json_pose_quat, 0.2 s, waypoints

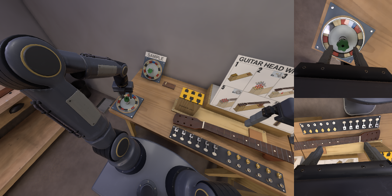R 297 -266 323, 0 0 -100, 0 100 0, 110. L 335 329 95, 0 0 -100, 39 -92 0, 52. Base. Camera 36 32 649, 51 25 -82, 44 -90 0
{"right": {"position": [0.297, -0.266, 0.323], "rotation": [0.001, 0.000, -1.000, 0.000], "gripper": 0.110}, "left": {"position": [0.335, 0.329, 0.095], "rotation": [0.001, -0.980, -0.197, -0.001], "gripper": 0.052}, "base": [0.000, 0.000, 0.000]}

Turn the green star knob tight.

{"left": {"position": [0.330, 0.324, 0.133], "rotation": [0.000, -0.980, -0.198, -0.001]}}
